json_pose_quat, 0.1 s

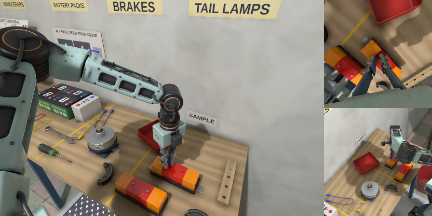R 467 87 80, 0 1 -100, 98 -22 -1, 15. Camera 135 -193 608, 61 57 -55, 68 -73 -1
{"arm": {"position": [0.467, 0.087, 0.080], "rotation": [0.006, -0.781, -0.624, -0.003], "gripper": 0.015}}

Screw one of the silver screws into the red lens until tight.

{"arm": {"position": [0.467, 0.087, 0.079], "rotation": [0.003, -0.597, -0.802, -0.004]}}
